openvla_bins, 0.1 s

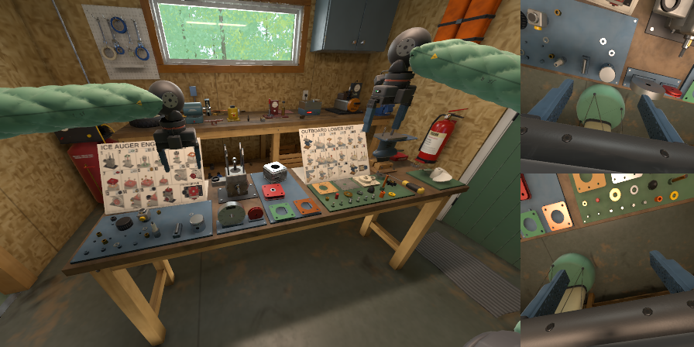R 397 -153 568, 1 87 50, 97 -13 22, 110. L -255 -24 577, 0 87 50, 97 -13 23, 89. Base. Camera 518, 0 -86 -50

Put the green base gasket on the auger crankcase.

115 140 134 128 128 128 248 126 147 131 128 128 128 157 128 128 128
